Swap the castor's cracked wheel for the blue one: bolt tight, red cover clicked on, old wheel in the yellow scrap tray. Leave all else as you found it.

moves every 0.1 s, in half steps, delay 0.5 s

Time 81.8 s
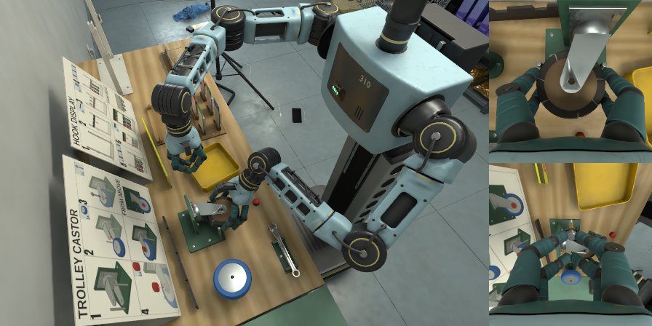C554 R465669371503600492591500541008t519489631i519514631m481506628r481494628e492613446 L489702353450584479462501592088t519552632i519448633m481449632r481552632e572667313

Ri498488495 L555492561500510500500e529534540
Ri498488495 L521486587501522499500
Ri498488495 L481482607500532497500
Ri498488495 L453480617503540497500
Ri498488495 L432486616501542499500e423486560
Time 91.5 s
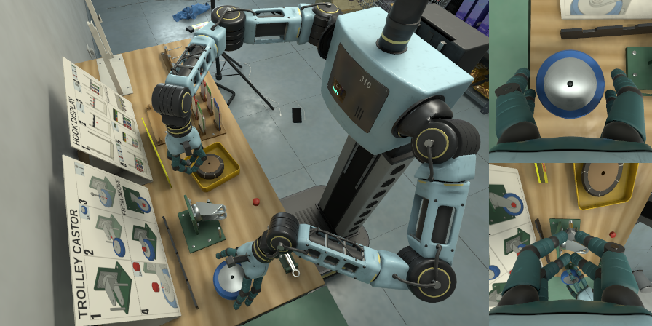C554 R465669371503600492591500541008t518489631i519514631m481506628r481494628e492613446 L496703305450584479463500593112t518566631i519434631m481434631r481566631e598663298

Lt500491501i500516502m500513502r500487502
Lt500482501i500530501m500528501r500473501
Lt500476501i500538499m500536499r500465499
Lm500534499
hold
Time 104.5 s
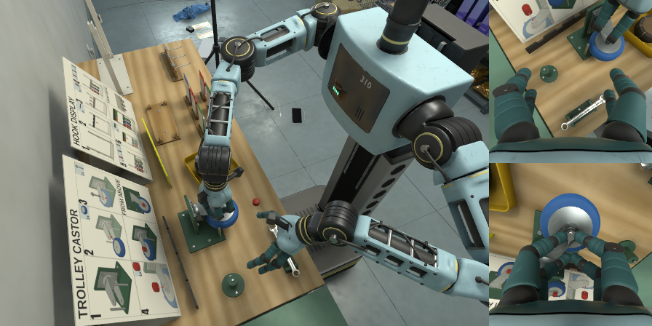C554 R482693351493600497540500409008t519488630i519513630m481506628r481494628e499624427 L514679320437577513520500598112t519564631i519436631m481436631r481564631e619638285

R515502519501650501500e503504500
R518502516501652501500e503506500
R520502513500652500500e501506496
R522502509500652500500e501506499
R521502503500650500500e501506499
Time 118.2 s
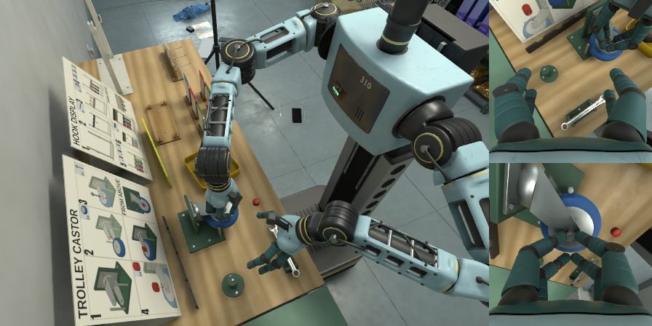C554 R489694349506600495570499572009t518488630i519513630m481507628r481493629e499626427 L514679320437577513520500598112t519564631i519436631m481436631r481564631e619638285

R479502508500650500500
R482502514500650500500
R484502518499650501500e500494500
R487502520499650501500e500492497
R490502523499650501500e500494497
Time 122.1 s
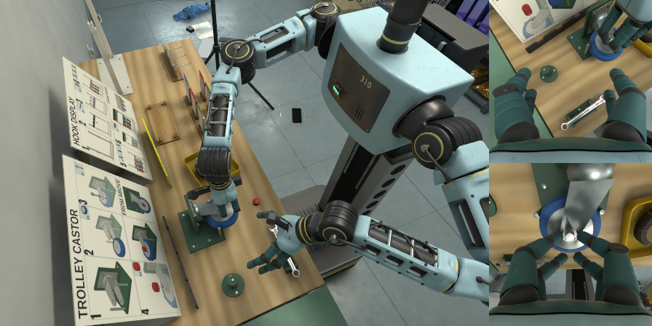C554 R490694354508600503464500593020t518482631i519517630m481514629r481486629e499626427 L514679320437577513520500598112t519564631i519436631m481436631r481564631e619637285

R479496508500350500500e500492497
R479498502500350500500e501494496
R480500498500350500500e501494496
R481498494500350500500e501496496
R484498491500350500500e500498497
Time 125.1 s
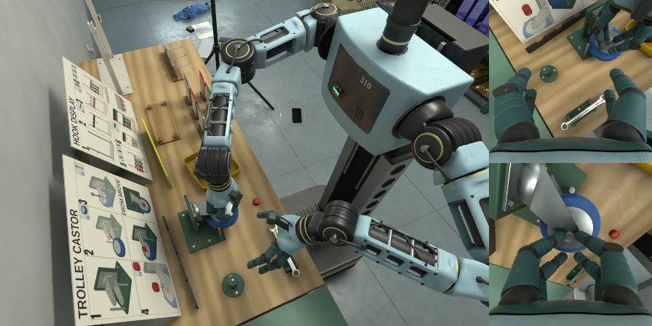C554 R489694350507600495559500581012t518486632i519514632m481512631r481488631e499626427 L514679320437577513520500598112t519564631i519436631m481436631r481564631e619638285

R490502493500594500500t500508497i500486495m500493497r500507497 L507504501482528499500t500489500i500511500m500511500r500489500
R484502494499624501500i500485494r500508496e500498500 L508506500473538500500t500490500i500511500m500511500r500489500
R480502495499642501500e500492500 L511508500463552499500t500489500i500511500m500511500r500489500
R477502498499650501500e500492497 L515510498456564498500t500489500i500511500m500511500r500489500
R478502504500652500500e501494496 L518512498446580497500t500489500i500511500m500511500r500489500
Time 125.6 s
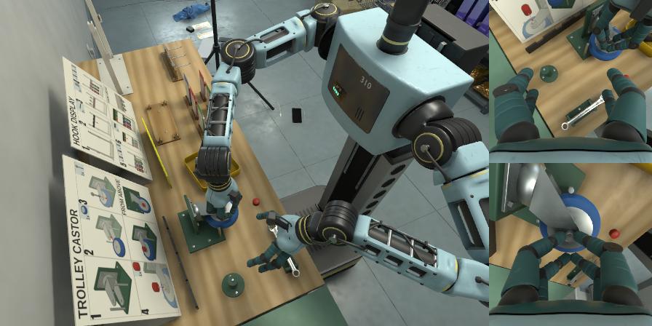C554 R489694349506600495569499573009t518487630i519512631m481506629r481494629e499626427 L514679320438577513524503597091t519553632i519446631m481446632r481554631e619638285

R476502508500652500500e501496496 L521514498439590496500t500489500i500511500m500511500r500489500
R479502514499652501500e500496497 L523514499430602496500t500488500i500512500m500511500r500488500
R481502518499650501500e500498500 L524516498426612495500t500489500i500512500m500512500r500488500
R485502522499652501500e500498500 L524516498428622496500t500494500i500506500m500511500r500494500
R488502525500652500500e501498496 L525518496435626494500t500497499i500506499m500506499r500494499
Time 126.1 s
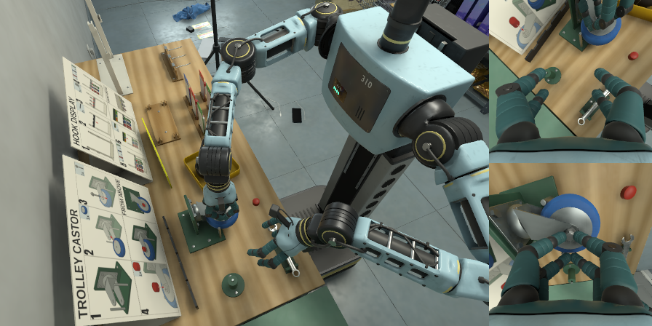C554 R486694348500600492600500495008t518487630i519511631m481506629r481494629e499625427 L516681320443581515554523581063t519538631i519460631m481459632r481540631e618635284

R494502527501652501500e501498496 L527518497442630493500t500497499i500504499m500504499r500496499
R498502528501652501500e501502496 L527518497444632490500t500499500i500503500
R504502528501652501500e501504496 L527520497447634490500m500501500r500498500
R508504527501652501500e503504497 L525518499447636490500
R514504523501652501500e503504497 L525518499453636489500
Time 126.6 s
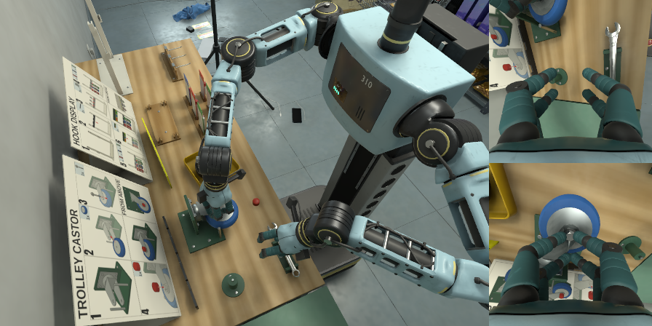C554 R482694350493600496541500409008t518487630i519511631m481506629r481494629e499624427 L521685319456589511590544502034t519524631i519474631m481475632r481526632e616635284

R516502521501652501500e503506497 L525518499458638489500
R521502516503652500500e504508496 L527520497467640489500
R522502512503652500500e504508496 L527518497474640487500
R524502506503652500500e504510496 L525518496478632485500
R526502502500650500500e500510497 L523516499481624485500
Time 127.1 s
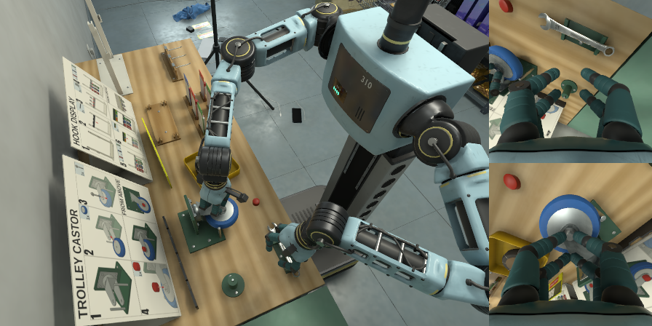C554 R482694355494600505438500422008t518487630i519511631m481506629r481494629e499624427 L527689318473596509547521414029t519522631i519477631m481477631r481523631e612637283

R522502496500650500500e501510499 L521514500482610487500
R521502492501648499500e503506497 L518512501485596489500
R517502491501630499500 L516512501488578489500
R512502492501606499500 L513514501491562492500
R508502494501566499500 L508526500494540495500
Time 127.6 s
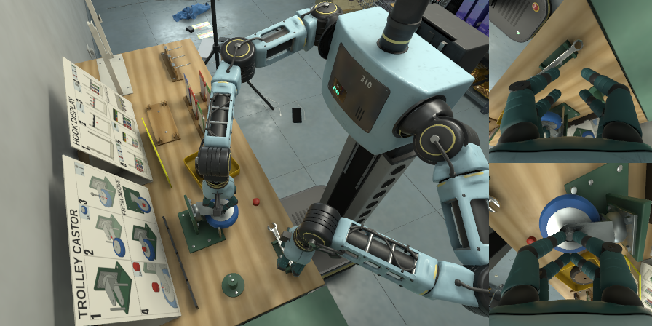C554 R486694357501600508402500520008t518487630i519511631m481506629r481494629e499625427 L533693316489599507453501412029t519522631i519477631m481477631r481522631e609638283

L504538501497522497500
R504502501500512500500i499487495r500507497 L503534503
hold
hold
L501500501499500501500
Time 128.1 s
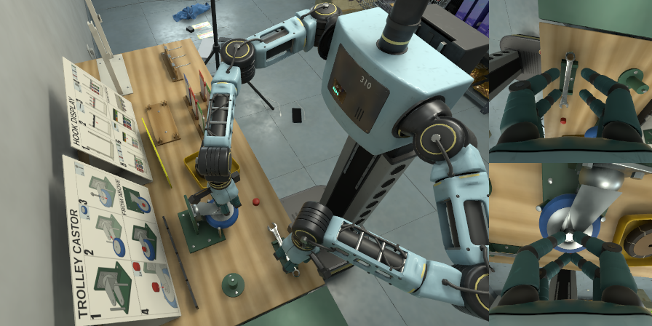C554 R490694354507600504461499592008t518486631i519510631m481506629r481494629e499626427 L536697316500600501409500459029t519522631i519477631m481477631r481522631e606640284

L501498501
hold
Rt500504499i499493498m500496499r500504499
Rt500499500i500499500m500499500r500500499
Rt500498500i500502500m500502500r500498500
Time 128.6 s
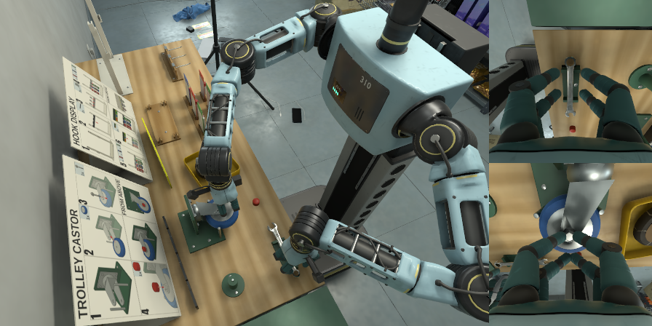C554 R490694354507600503466499594008t518487631i519511631m481506629r481494629e499626427 L536702316501600500407501462029t519522631i519477631m481477631r481522631e606641284

Rt500496500i500504500m500504500r500496500
Rt500495500i500508500m500509501r500492501
Ri500509500m500509501r500491501
Rt500499500m500508501r500492501
Ri500503500r500495501
R500498506499486499500i500500501r500497501
R498496509499460499500i500499500
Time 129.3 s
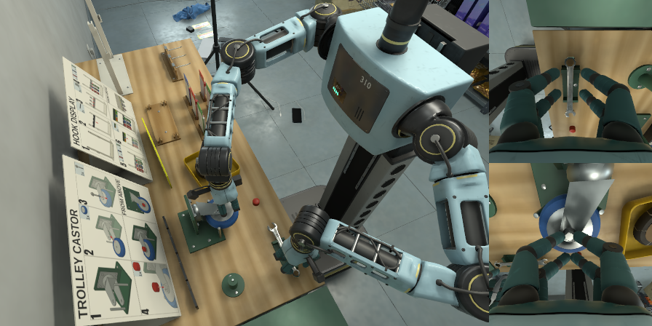C554 R490694354507600503466499594015t518482631i519514631m481510630r481490629e499626427 L537702316500600500407500462029t519522631i519477631m481477631r481522631e606641284

R495496512500426500500i500499500m500501500
R491496516500390500500
R488496516500368500500e501492496
R478496512500354500500e503490494
R472496501497350500500e501486493
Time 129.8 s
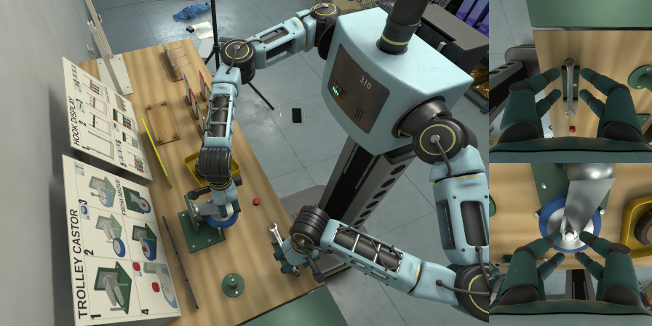C554 R490694354508600504458500591022t518481631i519520631m481518631r481482631e499626427 L537702316500600500407500462029t519522631i519477631m481477631r481522631e606641284

R467496489497348500500i500499500e502488491
R469496474496346502500e502490491
R476494461494346500500i500504501e504492490
R485498478499348501500e500494500
R490496491499348501500i500502500e499496501
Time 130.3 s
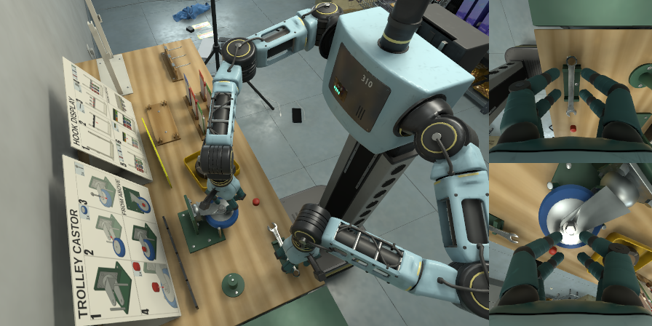C554 R489694360503599510406500534021t518481631i519519631m481519631r481481631e499625428 L537701317500600499407500462029t519522631i519477631m481477631r481522631e606641285

R490496493499348501500e500498500
R492498488500350500500e501500501
R496500480500350500500e501504499
R502500477500350500500e501504499
R508500480500350500500e501504499
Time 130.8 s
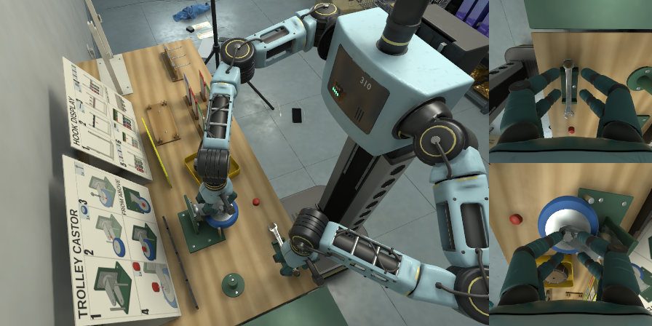C554 R483694354494600507427500431021t518481631i519518631m481519631r481481631e499624426 L536702315500600500408500462029t519522631i519477631m481477631r481522631e606641284

R512500484499350499500e501504499
R516500488499350499500e500508500
R518498489499350499500e501508499
R522500493499350501500e500506500
R524498498499350501500e500504500
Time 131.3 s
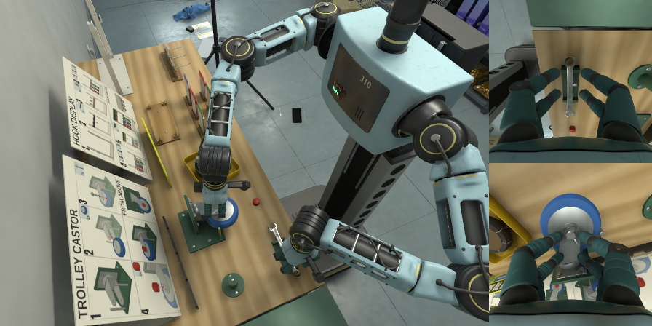C554 R482694350492600497539500408022t518481631i519519631m481519631r481481631e499624427 L536702315500600500407500462029t519522631i519477631m481477631r481522631e606641284

R524500503500350500500e503506500
R522500509500350500500e503508497
R520502510500362500500e504508496
R516502512499384499500e503508497
R510502509499418499500t500504500i500496500m500496500r500505500e503506497
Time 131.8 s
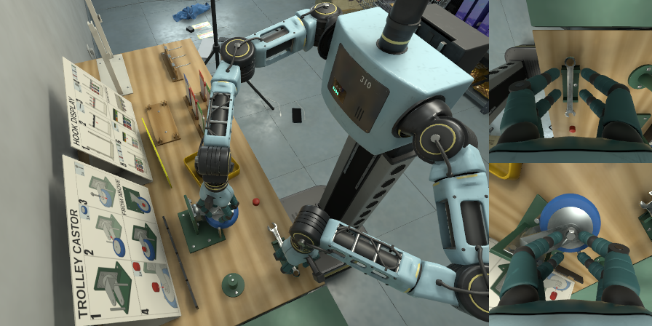C554 R485694348499600492598500481022t518481631i519519631m481519631r481481631e499625427 L536702316500600500407500462029t519522631i519477631m481477631r481522631e606641284

R506502508500454500500e501500499
Rt500504500i500496500r500505500e501500496
R503502503500494500500t500504500i500496500m500496500r500505500
Ri500496500m500496500
Rt500504500i500496500
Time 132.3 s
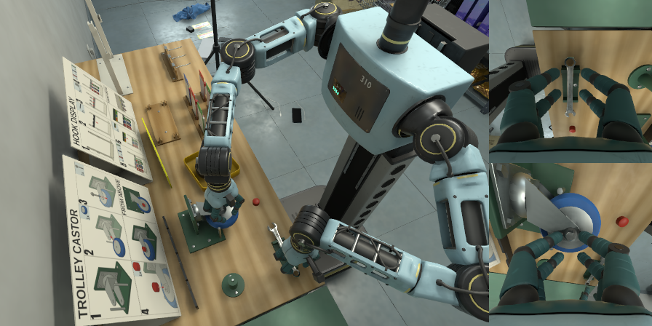C554 R489694349506600494570500572021t518482631i519519631m481519631r481482631e499626427 L537702316500600500407500462029t519522631i519477631m481477631r481522631e606641284

Rt500501500i500497499r500503499
Rt500504498i500492496m500494497r500507496
Rt500507496i500487494m500490495r500512494
Rt500507497i500488495
R501500501500516500500m500493497r500507497 L501506501
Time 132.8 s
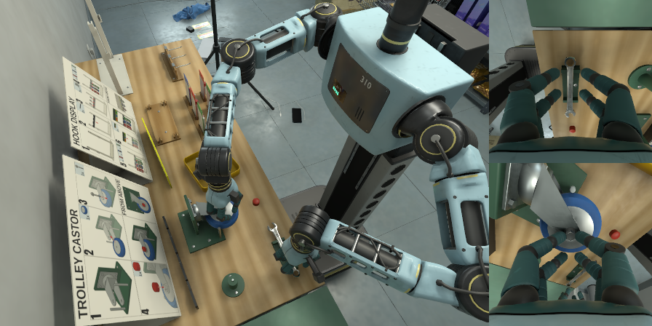C554 R490694350507600495559500581011t518487631i519514631m481512631r481489631e499626427 L537702316500600500407500462029t519522631i519477631m481477631r481522631e606641284

R499500499500540500500t500507498 L501522501500498500500
R493502496500574500500 L501536501
R487502493500606500500 L503542500
R483502495500628500500e501498499 L503540500499498501500
R481502497500640500500e501494499 L503534500
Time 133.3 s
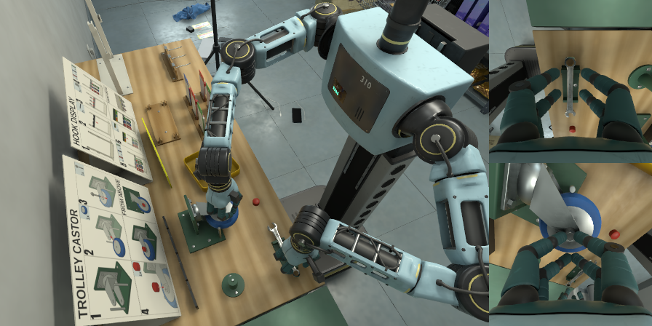C554 R490694350507600495560500580008t518488630i519512630m481507628r481495628e499626427 L537702316500600500407500462029t519522631i519477631m481477631r481522631e606641284

R480502501499644501500e500494500 L501528501
R479502505499646501500e500496500 L500522503
R481502509500646500500e501498501 L500516503
R482502514500646500500e503498497
R485502519500646500500e501498499 L501504501
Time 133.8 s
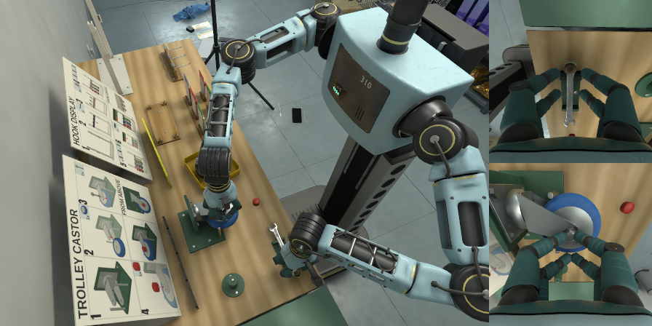C554 R487694348502600492598500520008t518488630i519512630m481507628r481495628e499625426 L537710315500600500408500461029t519522631i519477631m481477631r481522631e606644285

R488502522499646501500e500498497
R493502523499646501500e500498500
R497502524499646501500e500500500
R501502525500646500500e501502499
R505502524500646500500e503504497
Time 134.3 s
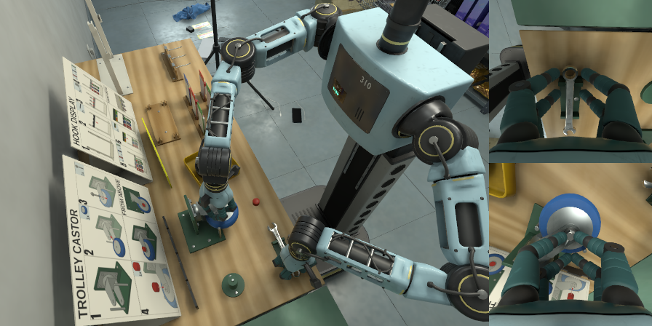C554 R482694349494600495566500425008t518488630i519512630m481507628r481495628e499624426 L537713315500600500408499461029t519522631i519477631m481477631r481522631e606645286

R509502522501646501500e504504496
R514502521501646501500e503504497
R519502518501646501500e503506497
R520502513500646500500e501506499
R520502510500634500500e501506496
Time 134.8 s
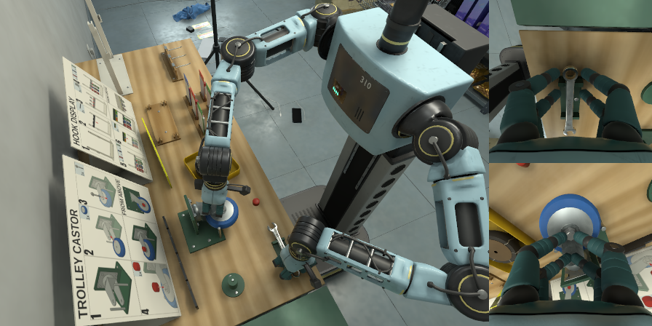C554 R482694354492600503467500405008t518488630i519512630m481507628r481495628e499624427 L537713315500600500408499461029t519522631i519477631m481477631r481522631e606645286

R519502506500614500500
R514502505501582501500
R509502502501548501500
R504502504
hold
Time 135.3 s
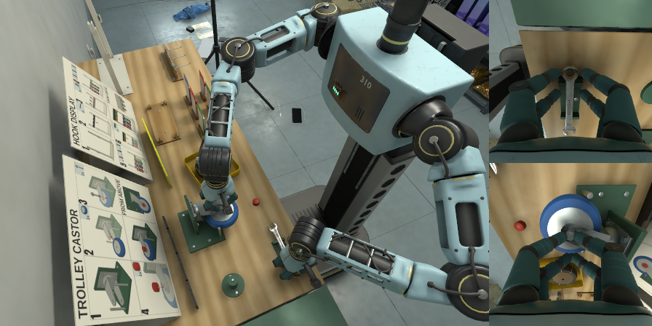C554 R485694357498600508402500480008t518488630i519512630m481507628r481495628e499625427 L537713315500600500408499461029t519522631i519477631m481477631r481522631e606645286

hold
hold
Rt501504499i499494498m500497499r500503499 L500498503
Rt499500500i500499500m500501500r500501500 L500496503501500499500t500494500i500506500m500505500r500495500
Rt500498500i500502500m500502500r500498500
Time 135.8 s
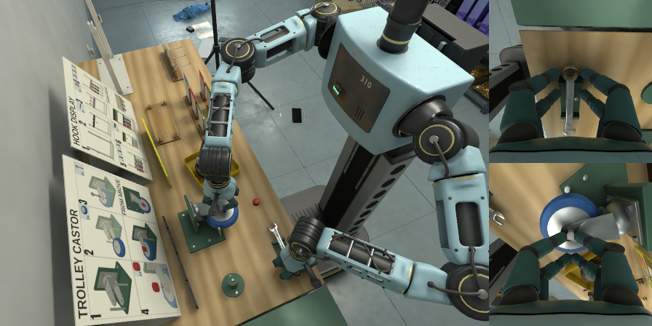C554 R487694357501600508401499517009t518488630i519513630m481507628r481495628e499625427 L537713315500600500408499461029t519522631i519477631m481477631r481522631e606645286

Rt500496500i500504500m500504500r500496500 Lt500494500i500506500m500505500r500495500
Rt501493500i500506500m500507501r500490501 Lt500494500i500506500m500505500r500495500
Rt501492501i500508501m500508502r500489502 Lt500494500i500506500m500505500r500495500
Rt501496501i500509501m500507502r500490502 Lt500499499i500501499m500505500r500495500
R500500503i500509501m500505501 Lm500505500r500495500
Ri500508502r500496501 Li500501499m500501500r500495500
Ri500507502m500502501 L500500503i500502499m500501499r500499499
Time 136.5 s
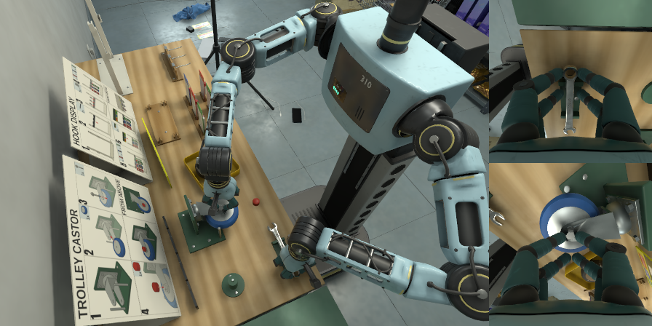C554 R487694357501600508401499517017t518482630i519515630m481513629r481489629e499625427 L537713315500600500408500461016t519515632i519483632m481483631r481516631e606645286

Lt500494498i500509497m500507497r500494497
Lt500491497i500515495m500514494r500488495
Rm500501500 Lt500489496i500518493m500517493r500484493
Lr500485493
Ri500504502
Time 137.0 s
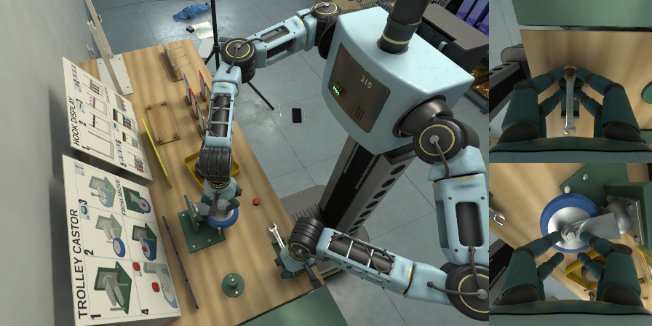C554 R487694357501600508401499517026t518480631i519522630m481519631r481481631e499625427 L537713316500600500408500461016t519515631i519483631m481486631r481512631e606645286

R500498503
R499482504499500499500
R499466507496498499500
R493458513484494499500i500499500 L501488501
R491464522470488500500i500496499 L503478503
R483480533449480499500i500495499 L503460503
R481494542433474499500e466520656 L502444504
R477502549425470499500 L499426504
R477504549423470498500 L500418503
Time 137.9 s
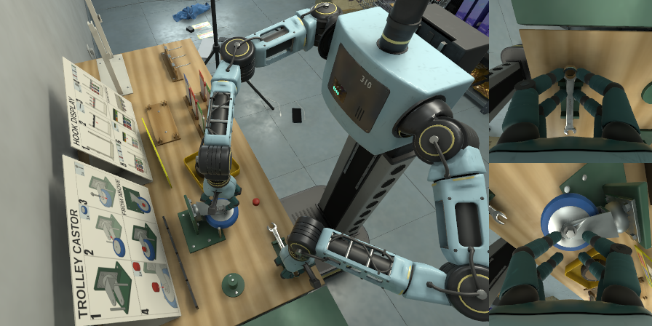C554 R486691357501600507401500516029t518480631i519525632m481520631r481481631e497623429 L537713315500600500408500461014t519514631i519485631m481488631r481511630e606645286

R478504545431472499500 L501420501
R480504536441476500500 L501430501
R486504528455482499500 L500452500
R488504519467488500500
R493504513482494499500
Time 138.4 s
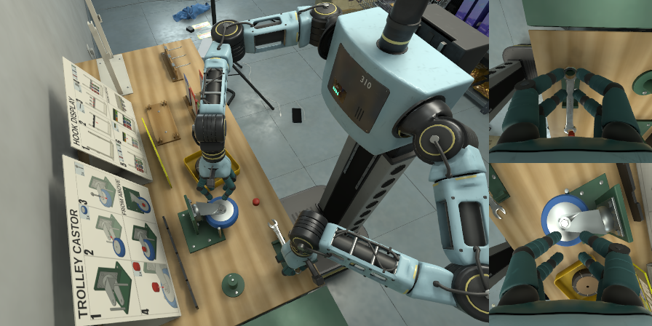C554 R483688363503595468400503499025t518480631i519521631m481520631r481481631e492628460 L537703316500600500408500461014t519514631i519485631m481488631r481511630e606641284

hold
R500500503
hold
hold
hold
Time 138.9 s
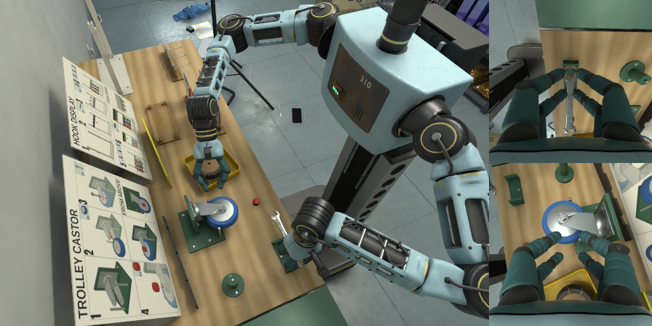C554 R479689369511577437401500483025t518480631i519520631m481520631r481481631e496635476 L537692316500600500408500461014t519514631i519485631m481488631r481511630e606638283

hold
R503500500
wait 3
L498498509500492500500
L494500516500484500500
L484500526501474501500
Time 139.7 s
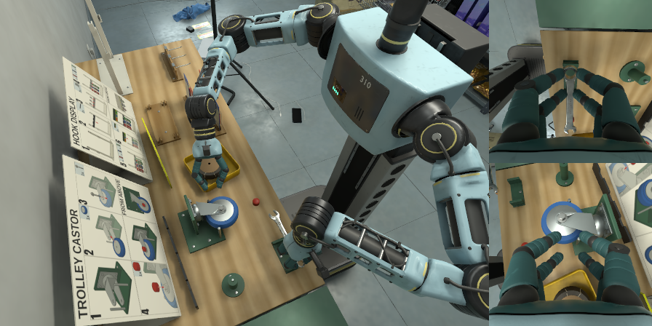C554 R479689369511576436401500483025t518480631i519520631m481520631r481481631e496636476 L537692316500600500408500461014t519514631i519485631m481488631r481511630e606638283

L480500533500466503500
L476500538500460503500
L476500541500458503500
L475502542501456501500
L475502542501456501500
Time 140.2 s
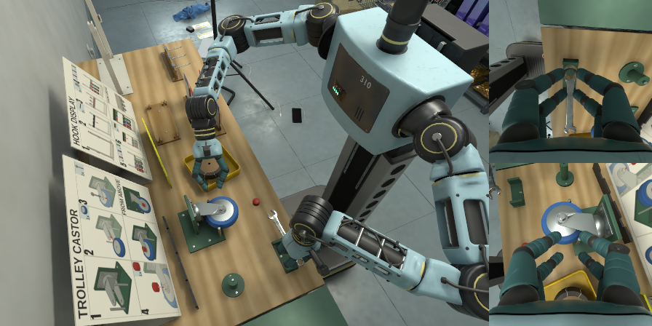C554 R479689369511576436401500483025t518480631i519520631m481520631r481481631e496636476 L535692318500600500411500454014t519514631i519485631m481488631r481511630e604640284

L473502541501458501500
L473502538501460501500
L469504534501470501500
L464506527501480501500
L461510522
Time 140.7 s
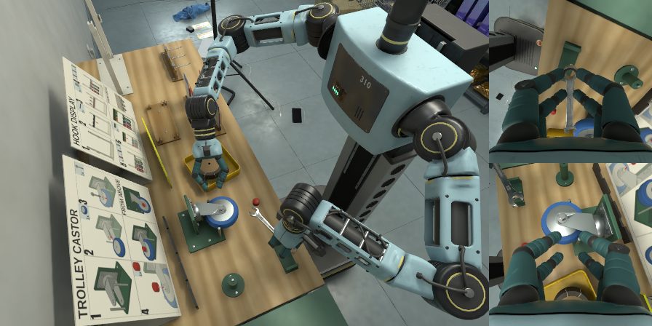C554 R479689369511576436401500483025t518480631i519520631m481520631r481481631e496636476 L530693326499600500429500429014t519514631i519485631m481488631r481511630e596646287

L461510516
L474506511
hold
hold
hold
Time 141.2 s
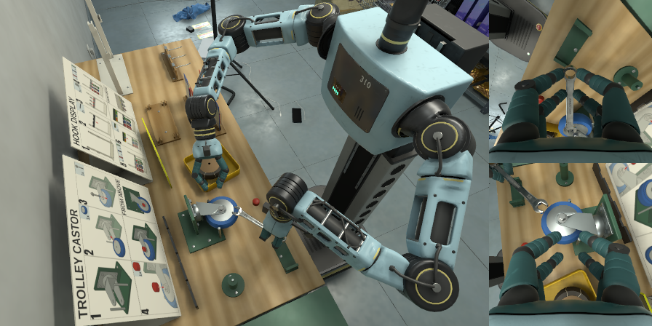C554 R479689369511576436401500483025t518480631i519520631m481520631r481481631e496636476 L522694332499600501446500416014t519514631i519485631m481488631r481511630e587651291

hold
L501500501499500501500
hold
L499500501499498501500
L496500502
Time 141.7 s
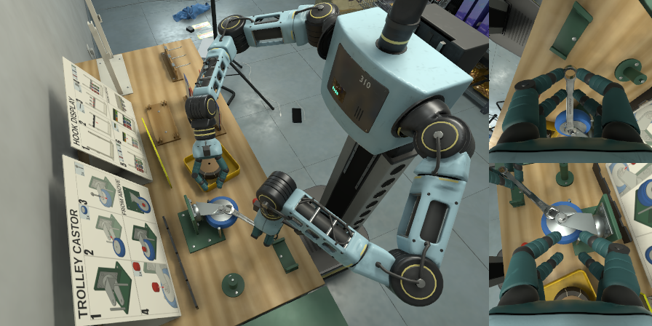C554 R479689369511576436401500483025t518480631i519520631m481520631r481481631e496636476 L519695333499600501446500416014t519514631i519485631m481488631r481511630e584652293

L492498503500498500500
L487498505
L485498505
L482498508
L482500508
L486498506
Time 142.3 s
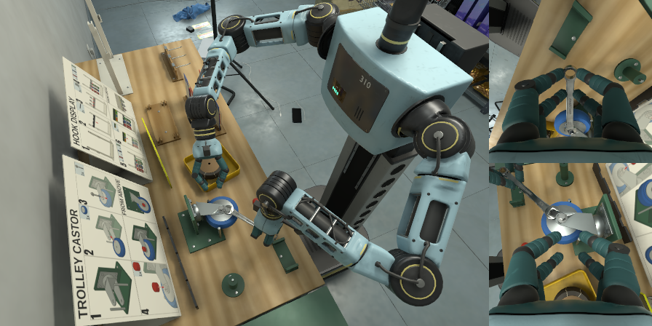C554 R479689369511576436401500483025t518480631i519520631m481520631r481481631e496636476 L518695334498600500446499416014t519514631i519485631m481488631r481511630e583653294

L492498503
hold
L499498501
hold
hold
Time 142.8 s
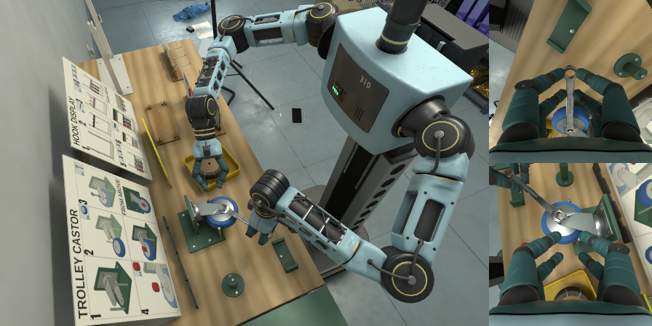C554 R479689369511576436401500483025t518480631i519520631m481520631r481481631e496636476 L515695335499600500446500416014t519514631i519485631m481488631r481511630e580653295

L493498493500508500500
L488498486500516500500
L484498479501524501500
L479498478500526503500
L478498477500528503500
L476498478499526501500
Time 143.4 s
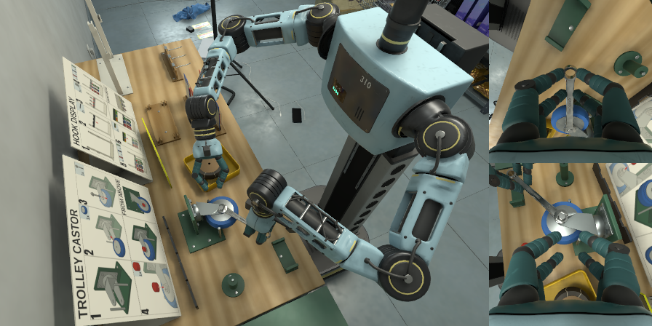C554 R479689369511576436401500483025t518480631i519520631m481520631r481481631e496636476 L514695334499600500446500416014t519514631i519485631m481487631r481511630e579653296

L476496478499526501500
L475498480500526500500
L474498481500528500500
L474498481500528503500
L472498483500528503500
